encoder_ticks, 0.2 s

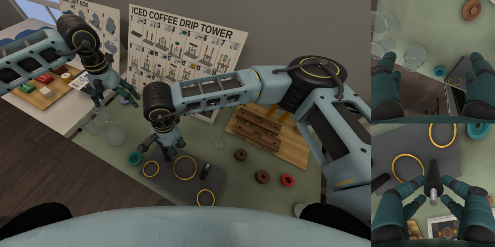R joints 87 8 -95 108 -94 86 -129, 323 57 875, 0 0 -100, 66 75 0, 22, tips 19 -18 131, 19 21 131, -19 21 131, -19 -20 131. L joints 88 57 -83 107 -90 95 -41, 463 242 941, 0 0 -100, 0 -100 0, 112, tips 19 66 131, 19 -66 131, -19 -66 131, -19 66 131. Torso joints 650. Base. Head 0 58. Camera 123 2 1335, 53 0 -85, 0 -100 0
3041,2138,964,3273,973,3023,586,22,19,-18,131,19,21,131,-19,21,131,-19,-20,131,3045,2700,1106,3262,1026,3133,1586,112,19,66,131,19,-66,131,-19,-66,131,-19,66,131,650,0,0,2048,2049,2708

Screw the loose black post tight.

3041,2138,965,3271,975,3024,602,17,19,-19,131,19,15,131,-19,17,131,-19,-15,131,3045,2699,1105,3261,1026,3133,1585,112,19,66,131,19,-66,131,-19,-66,131,-19,66,131,650,0,0,2048,2047,2706
